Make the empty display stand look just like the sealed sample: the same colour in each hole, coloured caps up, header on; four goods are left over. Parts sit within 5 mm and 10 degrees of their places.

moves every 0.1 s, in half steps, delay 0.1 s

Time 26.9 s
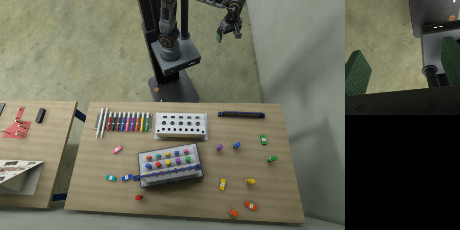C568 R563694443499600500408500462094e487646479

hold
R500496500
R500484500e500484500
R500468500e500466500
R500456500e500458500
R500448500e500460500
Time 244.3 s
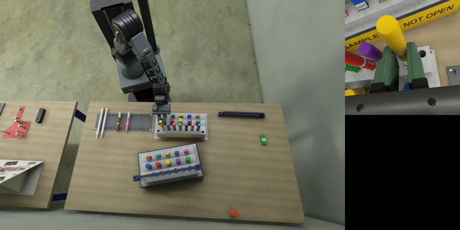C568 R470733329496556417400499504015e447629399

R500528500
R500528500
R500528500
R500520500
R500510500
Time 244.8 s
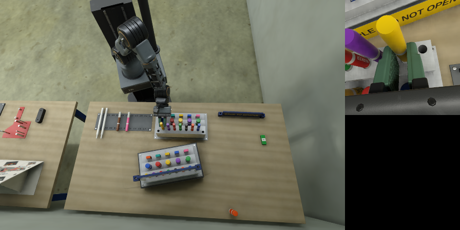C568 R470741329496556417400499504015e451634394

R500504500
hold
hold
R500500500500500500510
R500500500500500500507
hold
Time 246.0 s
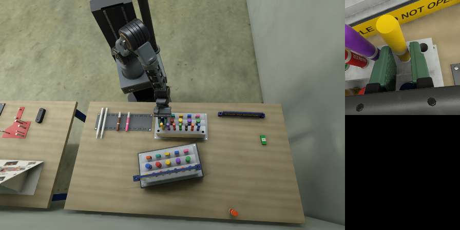C568 R470742329496556417400499504022e452635393

R499488512
R496476524
R490464529
R482462531504500498500
R464472526514498497500
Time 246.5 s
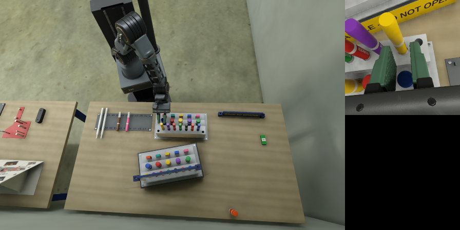C568 R468736335496556417400499504022e449631398

R449488516524498494500
R440506504531498492500
R438520494535498492500
R434528491536498495500
R430532493536498495500
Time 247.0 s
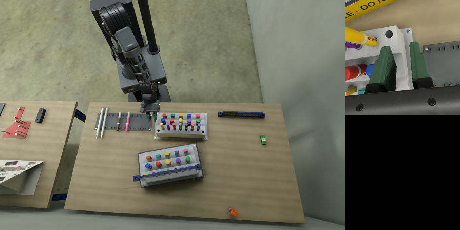C568 R454737337502576435400505503022e435624404

R428532497536496495500
R428530501536496495500
R428528503536498495500
R425526505536498495500
R425526505536498499500
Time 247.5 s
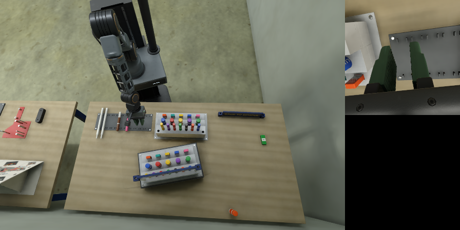C568 R434744336509593464401510502022e425625398

R425524507536498501500
R425520507538498501500
R427516507538498501500
R427514507536500501500
R429512507536500503500
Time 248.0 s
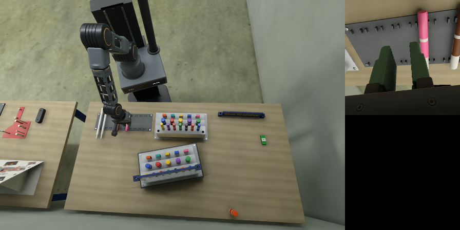C568 R414750338510599499401510503022e416630388

R429512507538498503500
R429512507538498503500
R429510507536498505500
R431508507536498505500
R431508507536498503500
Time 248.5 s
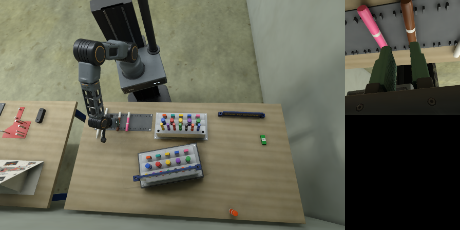C568 R394752340508594533400506505022e406639377

R431508507536498503500
R431508507536498505500
R433506507536498505500
R439506510532498504500
R451508511526498504500
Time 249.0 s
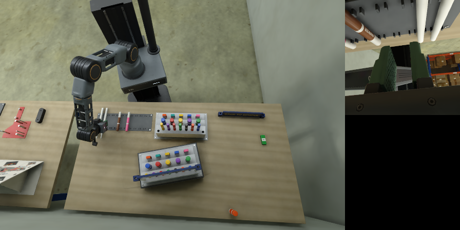C568 R375754342505577563400502505022e396654367

R471516518516500503500
R486524525508500501500
R497518518
hold
hold
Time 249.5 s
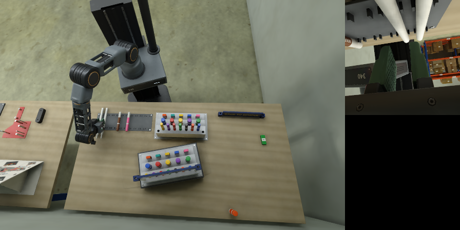C568 R369758347504570571400501505022e391661365

hold
R501500514500500500503
R500500528
R500500530
R500500522
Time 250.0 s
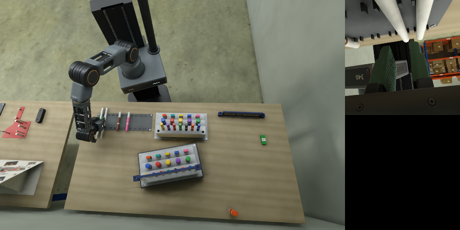C568 R369758351504570571400500504022e391660366

R501500510
hold
hold
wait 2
R501516514
R502532528
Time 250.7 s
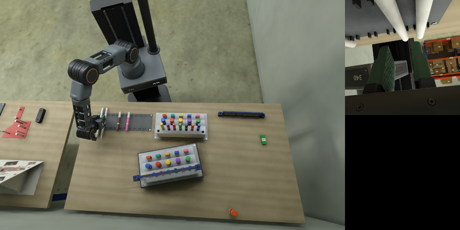C568 R369758353503570571400500504025e391658367

R502534532500498500500
R500528526
R501522520
R501514516
R499506508
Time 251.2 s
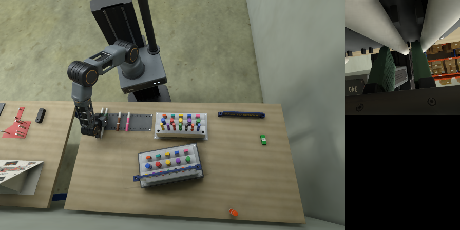C568 R370766360503570571400501504025e389660366

R500502502
R500502502500500500475
hold
hold
hold
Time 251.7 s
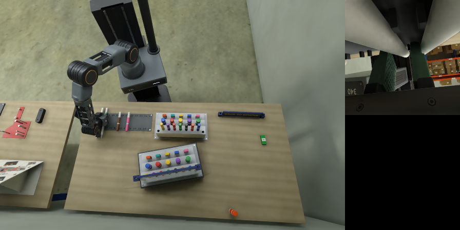C568 R370767361503571571400501504018e389660366

hold
R500502500
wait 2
R502478500
R508454497498500502500
R529444484492502505500
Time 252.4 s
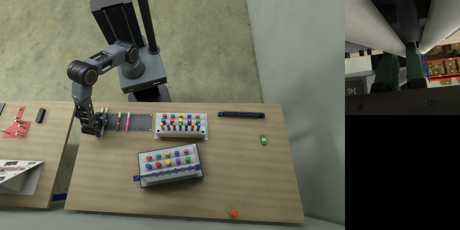C568 R370765361503570571400500504012e389659367

R552446472487504507500
R569446463483504509500
R577444459481506511500
R581442460479506511500
R583442462477506510500
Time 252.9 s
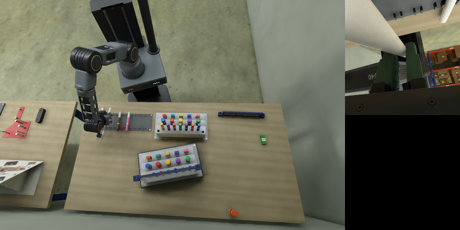C568 R384750353499579561400493507012e402644373

R583442464477506510500
R583442464477506510500
R585442464477508510500
R585442466477506510500
R584444468475506508500
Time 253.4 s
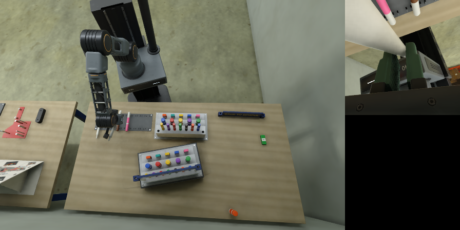C568 R407734343492590543402484515012e416632384

R586446470473506508500
R588446472473506510500
R588446474473506510500
R588446474473506510500
R590448474471506510500
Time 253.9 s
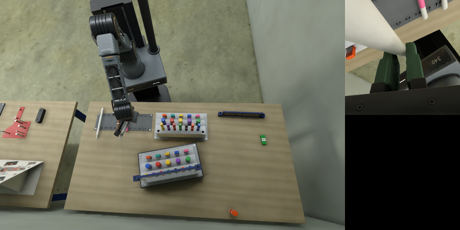C568 R431719335484597520405480525012e426626396

R592450476469506508500
R594452478469506508500
R594454480469504508500
R596458479467504508500
R598466475465506508500
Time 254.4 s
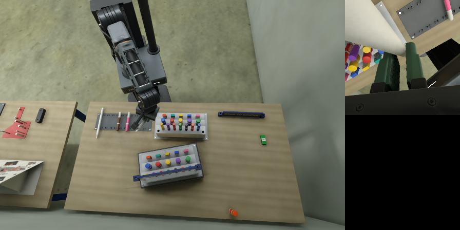C568 R457705329476597493409480535012e433624402

R600474473465506508500
R602486473463504507500
R602496475464504505500
R604506479464504503500
R603512485462502503500
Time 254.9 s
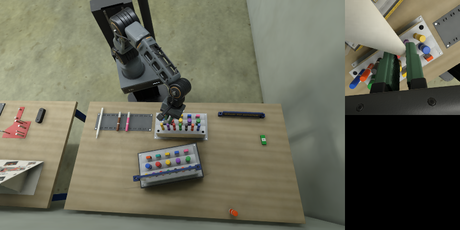C568 R484699322468587463412487546012e446629400

R605516491464502503500
R602520497468504504500
R594530499474504502500
R584544498482502501500
R574562503492502501500
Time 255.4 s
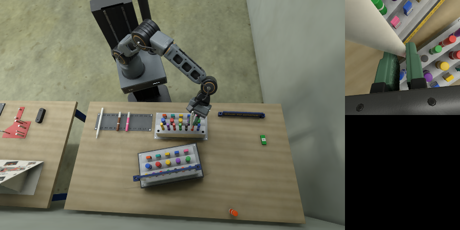C568 R513704320464571440414500551012e465641397

R564578508500502500500
R549582517504502500500
R532576524506502500500
R515560519506502500500
R505542508
